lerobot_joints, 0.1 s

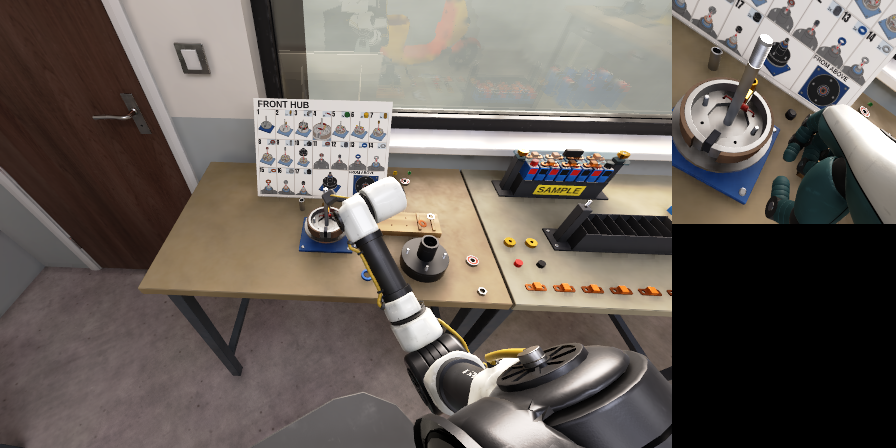R joints 15 14 106 3 -84 31, 511 -324 86, 6 12 -99, 89 -46 0, 7, tips 17 31 107, 18 63 108, 6 44 74, -10 40 66, -22 39 59. Torso joints 400. Base. Head -27 46. Camera 68 -41 653, 61 -31 -73, -45 -89 0
{"j1.pos": 15.4, "j2.pos": 14.1, "j3.pos": 105.8, "j4.pos": 2.5, "j5.pos": -84.4, "j6.pos": 31.3, "grip.pos": 8, "thumb_x.pos": 17.4, "thumb_y.pos": 31.1, "thumb_z.pos": 106.6, "index_x.pos": 17.7, "index_y.pos": 63.2, "index_z.pos": 107.9, "middle_x.pos": 6.5, "middle_y.pos": 43.8, "middle_z.pos": 73.9, "ring_x.pos": -10.1, "ring_y.pos": 40.1, "ring_z.pos": 65.9, "little_x.pos": -21.5, "little_y.pos": 39.2, "little_z.pos": 59.2, "t1.pos": 399.9, "forward.pos": 0.0, "left.pos": 0.0, "turn_left.pos": 0.0, "pan.pos": -27.0, "tilt.pos": 46.1}

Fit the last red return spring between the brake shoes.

{"j1.pos": 12.9, "j2.pos": 21.0, "j3.pos": 107.8, "j4.pos": 17.1, "j5.pos": -81.5, "j6.pos": 20.9, "grip.pos": 8, "thumb_x.pos": 17.4, "thumb_y.pos": 31.4, "thumb_z.pos": 106.7, "index_x.pos": 17.4, "index_y.pos": 63.2, "index_z.pos": 107.9, "middle_x.pos": 6.4, "middle_y.pos": 43.8, "middle_z.pos": 74.0, "ring_x.pos": -10.1, "ring_y.pos": 40.1, "ring_z.pos": 66.0, "little_x.pos": -21.2, "little_y.pos": 39.2, "little_z.pos": 59.3, "t1.pos": 399.9, "forward.pos": 0.0, "left.pos": 0.1, "turn_left.pos": 0.0, "pan.pos": -27.0, "tilt.pos": 46.1}
